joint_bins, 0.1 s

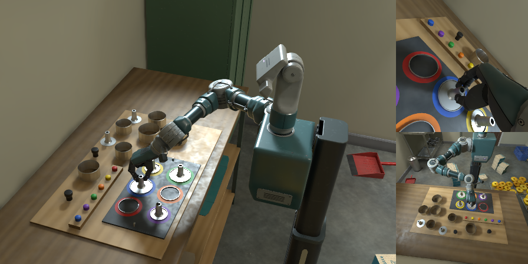R joints 73 43 -88 118 -140 70 -112, 521 -42 59, 3 2 -100, 97 24 3, 11, tips 15 33 124, 24 60 126, 6 60 125, -10 43 56, -22 42 51. Torso joints 694. Base. Camera 20 1081 1135, 21 -79 -58, -96 -28 4

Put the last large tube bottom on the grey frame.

128 128 128 128 128 128 128 35 128 127 128 128 129 128 128 129 128 128 128 128 128 128 128 128 128 128 128
